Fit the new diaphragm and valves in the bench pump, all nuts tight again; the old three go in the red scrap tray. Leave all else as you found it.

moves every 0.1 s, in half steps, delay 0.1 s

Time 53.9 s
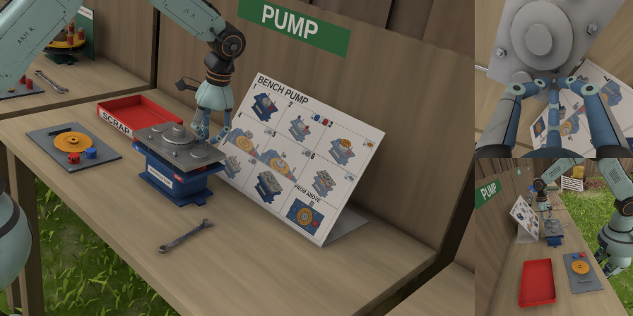C528 R497649552492600500583507555014t500485647i513508647m487508647e434544518

R500500500490612501500
R500500500490614501500
R500500500492612499500
R500500500492610499500
R500500500492612501500
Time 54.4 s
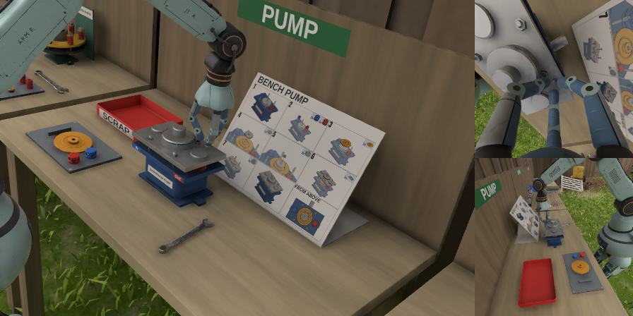C528 R497649552492600500589508455014t500485647i513508647m487508647e434544518

R500502500492610501500
R500504500490612501500
R500504500490612501500
R500504500492606499500
R498508500494582499500
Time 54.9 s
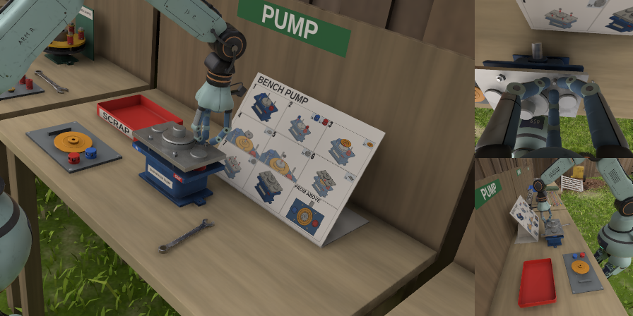C528 R497650552491600500496500400014t500485647i513508647m487508647e434544518

R498512500496552500500
R500508500498526500500
R500504500
hold
hold
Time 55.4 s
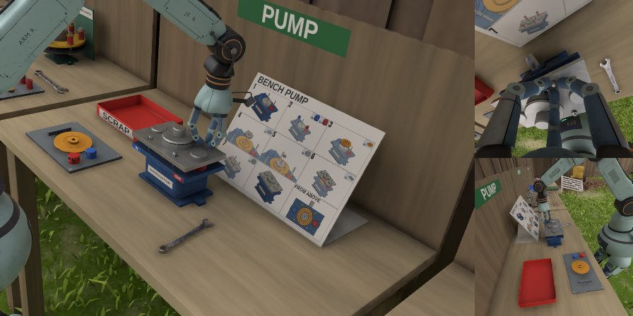C528 R497651552491600500472498404014t500485647i513508647m488508646e435545518

R500504502500490500500t500506500i495497500m503497501
R500504502502482500500
R500502500502472500500t500506500m504497500
R500500500502462500500t500504500i499499500m505496500
R498502500506432499500t500501499m505497499
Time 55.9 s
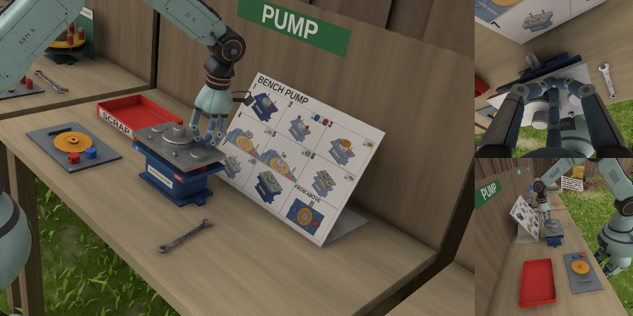C528 R497651553491600500491499400005t500490648i509506647m492505647e435545518

R498502500508404499500t500504498i496497498m504498498
R500502500508390499500t500506497i493494496m506497496
R502500500508386501500m505498496
R500500500510388501500
R500500500510390501500i495492496
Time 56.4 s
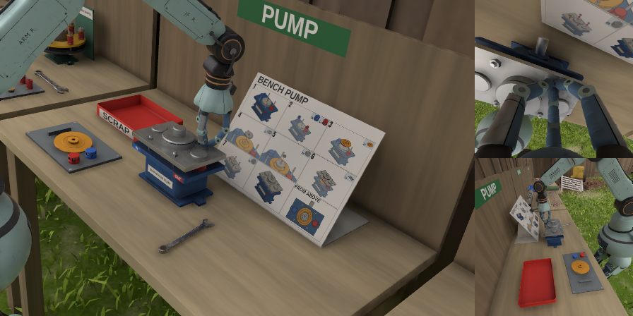C528 R497651552491600500571506430003t500491647i508508647m492503647e435545518

R500500500510388499500m507500497
R500500502508388499500i497490496m507501497
R498500502508388499500
R498500502508388501500m507503498
R500500502508388501500
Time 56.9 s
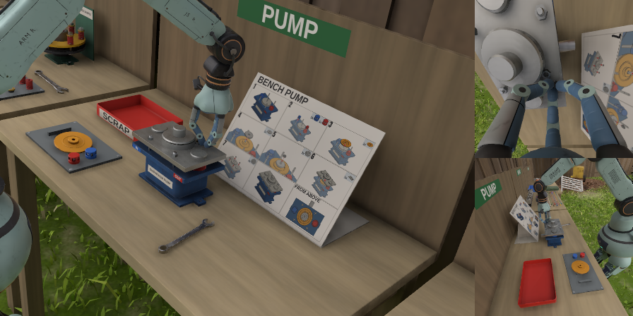C528 R497651552492600500596508526003t500492647i507508647m491502646e435545518

R500500502510390501500
R500500502510388499500
R500500502510388499500i494494497m510502497
R500500502508388499500
R500500504508390499500t500503498i494499497
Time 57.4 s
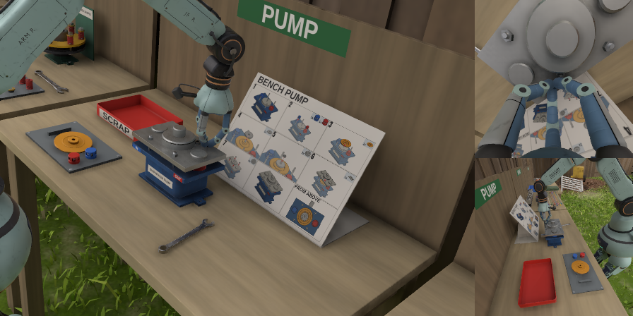C528 R497651552492600500516501599001t500493646i508501646m490501647e435545518

R498502504508388501500
R498502504508386501500
R498502504510388499500
R497502504510390499500t500502499i495500498m509504496
R496502502508388501500
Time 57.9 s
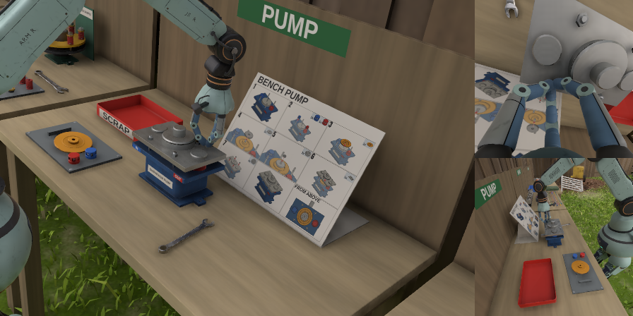C528 R498651552492600500429494571000t500493646i508501645m491499646e435545518

R496502502508388501500
R494502503508386501500
R494502501508396499500
R496500500506436499500
R498498498502478502500t500504498i496499499m505503499
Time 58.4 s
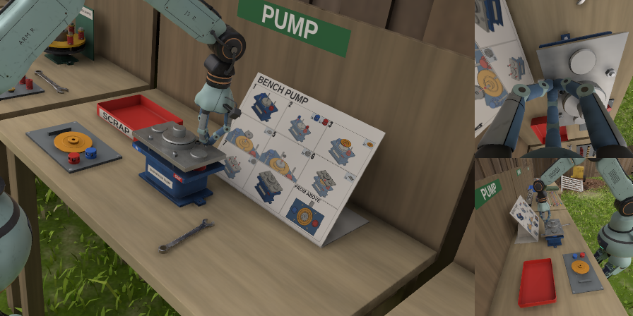C528 R497650553492600500403492477000t500492646i507502645m495502644e434544518

R500494498m503499500
R500488500500500500500m503498499
R500484500i496499498
R500484500i495499498
R500490500
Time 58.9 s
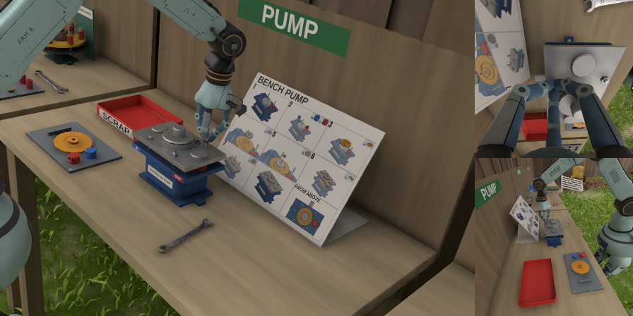C528 R497647552492600500403492476000t500492646i507503646m494503646e434544517

R500496500
hold
hold
R500512500498508500500t500503499i496499498m503498499
R498522500498520500500t500499499i500501499m499501499
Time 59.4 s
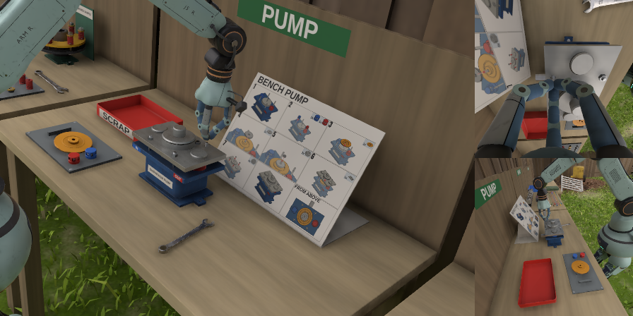C528 R497647552492600500403492478000t500492646i507503646m494503646e434544518

R500516500496556500500t500494500i505504500m494503501
R500504500492592501500t500493500i506504501m493504501
R500496500492608501500
R500496500492612499500
R500498500490610499500
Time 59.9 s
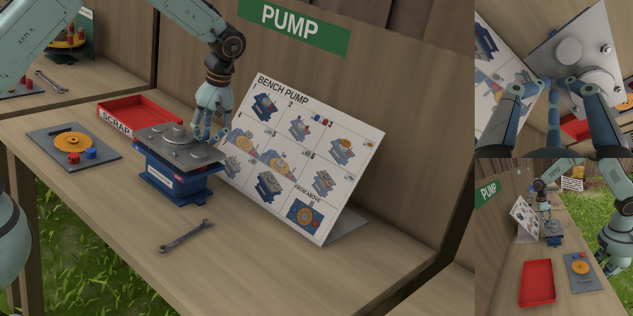C528 R497649552492600500417493555014t500485646i513507647m487507647e434544518

R500498500490610501500
R500500500492612501500
R500500500492612501500
R500500500492612501500
R502500500490612501500
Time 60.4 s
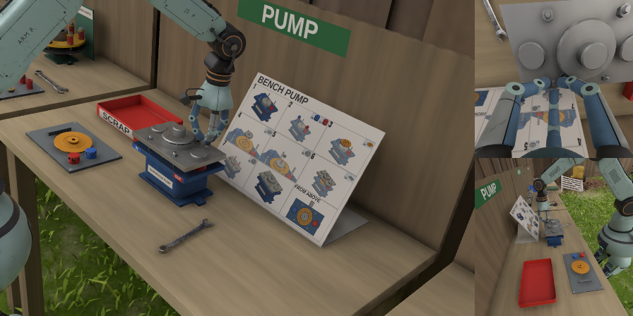C528 R497649552491600500504500600014t500485646i513507647m487507647e434544518

R500500500490614501500
R500500500492612499500
R500500500492612499500
R500500500492612501500
R500500500490610501500
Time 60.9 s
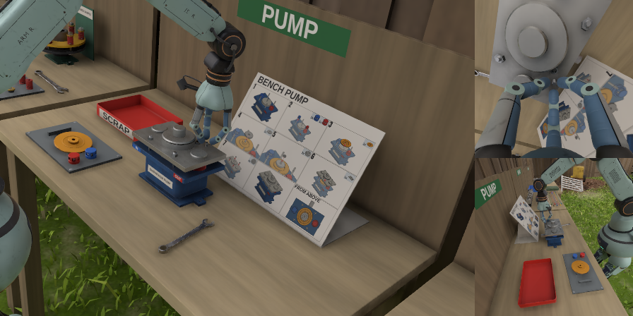C528 R497649552491600500589507546014t500485646i513507647m487507647e434544518

R500500500490612501500
R500500500492612499500
R500500500492610499500
R500500500492610501500
R500500500492612501500
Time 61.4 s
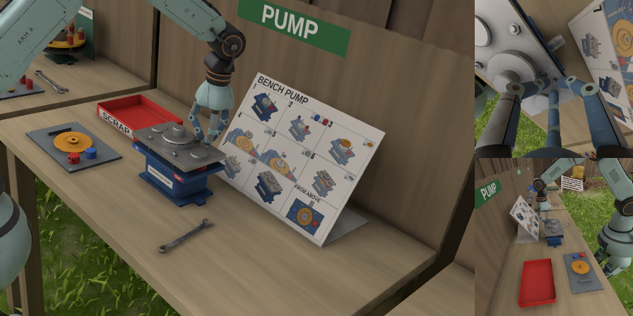C528 R497649553491600500584507446014t500485646i513507647m487507647e434544518

R500502500490612501500
R500504500490612499500
R500504500492610499500
R498504500492606499500
R498508500494582501500
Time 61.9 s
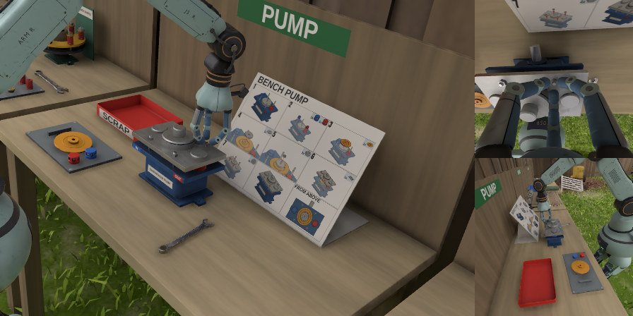C528 R497650552492600500497500400014t500485646i513507647m487507647e434544518

R500512500496554500500
R500508500498526500500
R500504500
hold
hold
R498504500500492500500t500505500i495497500m503497500
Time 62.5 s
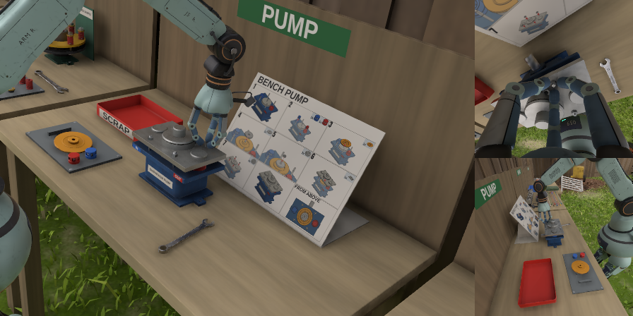C528 R497651552491600500472498404014t500485646i513507647m488508646e435545518

R498504500502482500500
R500502500502472500500t500505500m503497500
R500500500504460500500t500505500i499499499m503498500
R500502502506432499500t500500499m504498500
R500502500508404499500t500499499m504498500
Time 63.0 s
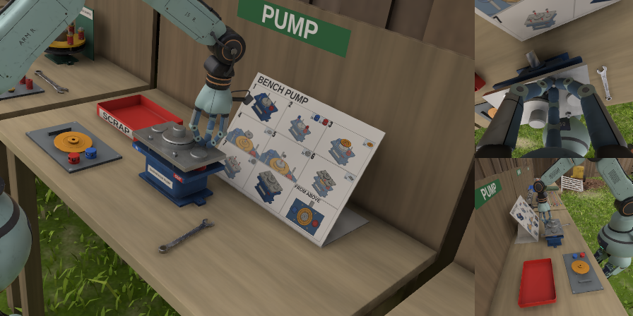C528 R497651552491600500498500400005t500489647i510506647m491505646e435545518

R500500500508390499500t500503499i498498499m501500499
R500500500508388499500t500507498i494495497m505498497
R500500502508388499500m505498496
R500500500510388501500i493495497m506497497
R500500500510388501500t500504498i495494497m506498497
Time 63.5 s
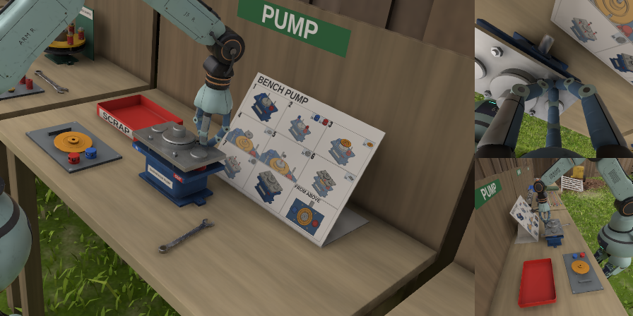C528 R497651552492600500584507446003t500491646i508508647m492504646e435545518

R500500500508388499500
R500500502508388499500i496492496m507500497
R500500502508388501500
R500500500508388501500m507503497
R500500500510388501500
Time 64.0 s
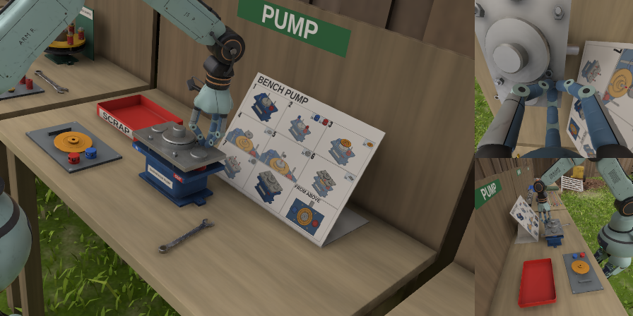C528 R497651552491600500583507555003t500491646i507508646m491501646e435545518

R498500502510388499500i498491497
R498500502508388499500
R498500502508388499500
R500502502508388501500
R500502500508388501500i496499499m508502498
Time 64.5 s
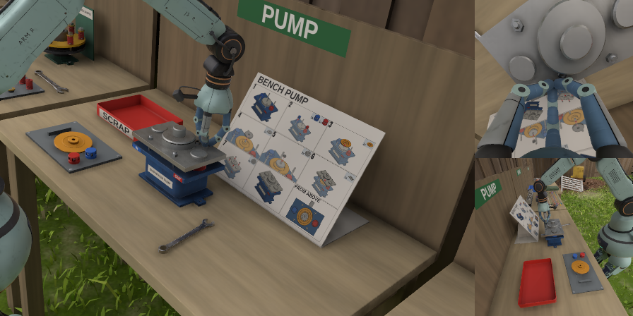C528 R497651552492600500505500600002t500492646i508502645m490503646e435545518

R498502502508390501500
R498502502510390499500
R498504500510386499500t499503499i496500499
R498504500508388499500
R498504502508388501500
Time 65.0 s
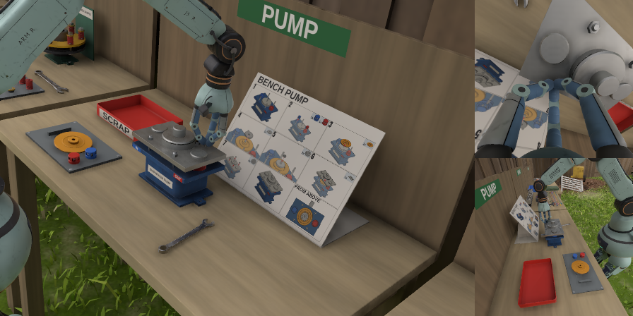C528 R497650552492600501416493554000t500492646i507504646m493505646e435545518

R498504500508390501500t499504498i497500499m505498498
R498504500508394499500t499504498i498500499m504496497
R498502502504434500500
R498498502t499504498i498500499m503496498
R498492500500496500500t499504498i497497498
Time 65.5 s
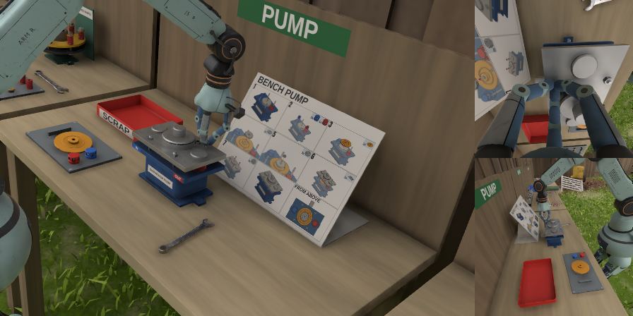C528 R497650552492600500403492476000t500492646i506505646m495505645e435545518

R498488500
R500484500t500502499i497498498
R502484500t500503499i496498498
R502490500t500503501i497498501m502498501
hold
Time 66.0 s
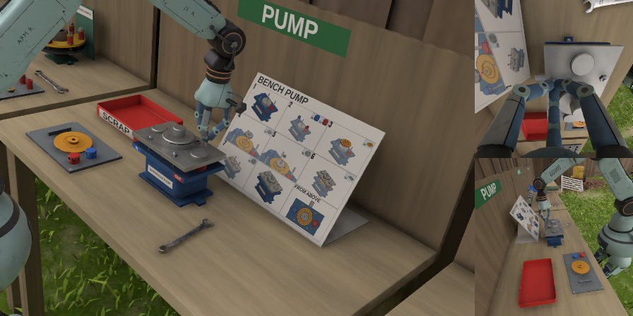C528 R497647553492600500403492476000t500492646i507504646m494504646e433543518

Rt500502500i498499500m501499500
Rt500506497i493496496m506496497
R498496500
R491484505500502496500t500502498i497498497m502498498
R481470512499506492500t500494499i505502499m495503499
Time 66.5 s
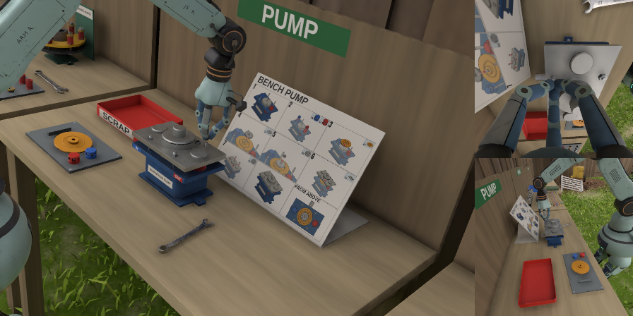C528 R496644553494600500403494477000t500492647i507504647m493504647e432542517

R478462515501506488500t500489499i509505499m490505499
R480464515501506488500t500489500i509505500
R487478508t500493500
hold
hold
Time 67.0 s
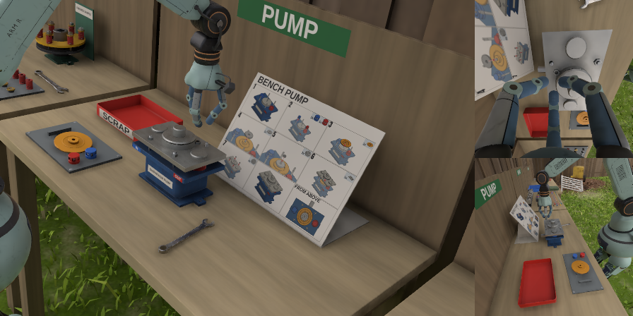C528 R493638556500600500402500480021t500481646i516509647m484509646e425537516

hold
Ri501501500m499501501
Rt500491503i508505502m492505503
Rt500471506i526515506m474515506
Rt500450503i543525503m457525503
Rt500449498i546527498m454527498
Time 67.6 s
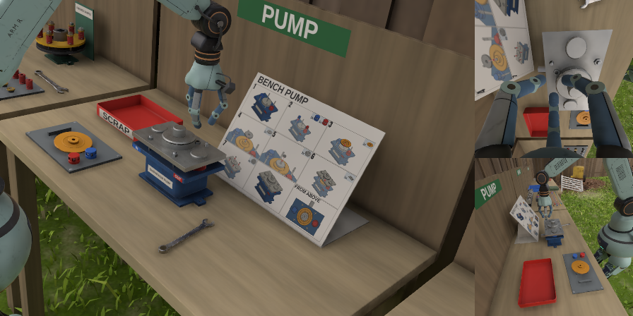C528 R493638556500600500402500480055t500464651i530518651m470517651e425537516

Rt500466495i533519494m467519494
Rt500481495
hold
hold
Rt500499500
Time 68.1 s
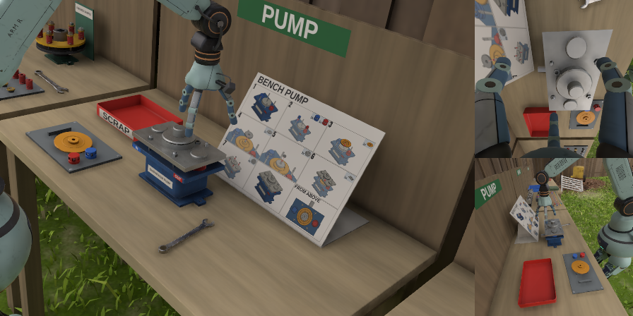C528 R493638556500600500402500480142t500417647i570541647m430540647e425537516

Rt500507500i495497500m505497500
R500502500t500514500i490494500m511494500
Rt500512500i490494500m510494500
R500504500t500509499i491495499m510494499
Rt500506500i491495500m510494500
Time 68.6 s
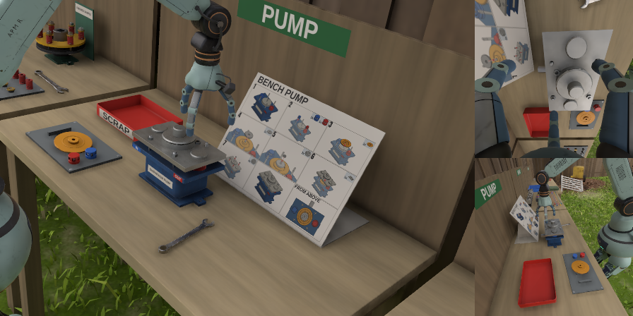C528 R493639556500600500402500480124t500430647i560535647m440535647e425537516

R500504500t500505500i491494500m510494500
R500504500t500506500i490494500m511494500
R500504500t500507500i490494500m510494500
R500504500t500508500i490494500m510494500
Rt500508500i490494500m511494498
